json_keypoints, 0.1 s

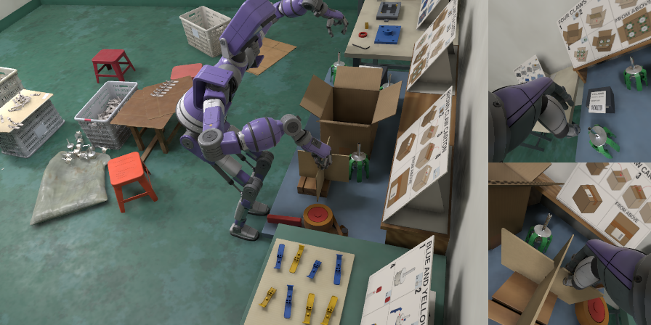R 545 -338 151, 0 0 -100, 100 1 0, 0, tips 15 40 125, 23 54 125, 5 53 126, -10 41 58. L 449 459 284, 9 4 -99, -87 -48 -10, 40, tips 15 -19 124, 24 -74 125, 6 -74 125, -10 -40 67. Base. Camera 844 -1530 1326, -34 66 -67, 93 34 -14
{"right": {"points": [545.0, -337.9, 271.3, 534.5, -337.9, 151.3, 554.5, -337.8, 151.3], "thumb": [14.7, 40.2, 124.8], "index": [22.8, 53.9, 125.0], "middle": [5.3, 53.4, 126.0], "ring": [-9.7, 41.5, 57.7]}, "left": {"points": [437.9, 453.9, 403.8, 422.8, 444.9, 281.4, 475.1, 473.6, 287.5], "thumb": [15.1, -19.5, 124.3], "index": [23.6, -74.3, 125.4], "middle": [6.5, -74.5, 125.1], "ring": [-9.8, -40.2, 66.6]}, "base": [0.0, 0.0, 0.000]}

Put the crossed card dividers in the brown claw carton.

{"right": {"points": [545.2, -348.8, 304.0, 534.5, -349.2, 184.1, 554.9, -348.2, 184.0], "thumb": [17.0, 58.9, 117.8], "index": [21.5, 46.9, 122.2], "middle": [5.2, 42.4, 120.3], "ring": [-9.8, 42.3, 56.2]}, "left": {"points": [437.9, 453.8, 403.8, 422.6, 444.6, 281.3, 475.3, 473.5, 287.5], "thumb": [15.2, -19.2, 124.4], "index": [23.6, -74.4, 125.5], "middle": [6.8, -74.5, 125.2], "ring": [-9.8, -39.5, 66.1]}, "base": [-0.1, 0.1, 0.000]}
